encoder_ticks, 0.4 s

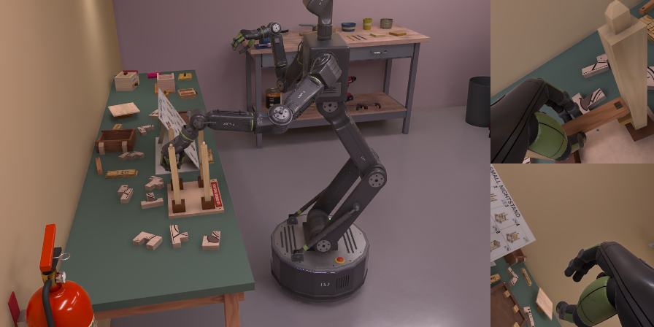R joints 22 32 47 129 72 -97 -34, 408 -392 388, 68 -1 -73, 62 54 57, 36, tips 15 21 124, 24 72 125, 7 73 125, -10 40 66, -21 39 59. L joints 56 45 -33 52 54 -61 8, 638 475 150, 2 -12 -99, -97 -24 1, 15, tips 16 -30 124, 25 -59 126, 6 -60 125, -10 -43 56, -22 -42 51. Torso joints 456. Base. Camera 330 2074 952, 2 -90 -44, -100 -1 -3
2300,2413,2579,3513,2869,948,1657,36,15,21,124,24,72,125,7,73,125,-10,40,66,-21,39,59,2681,2560,1672,2645,2665,1356,2143,15,16,-30,124,25,-59,126,6,-60,125,-10,-43,56,-22,-42,51,456,0,0,2048

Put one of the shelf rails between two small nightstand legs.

2300,2413,2578,3513,2868,948,1657,36,15,20,124,24,72,125,7,73,125,-10,40,65,-21,39,60,2673,2553,1672,2627,2665,1371,2132,0,19,-60,111,21,-43,119,5,-47,119,-10,-43,56,-21,-41,52,456,0,0,2048
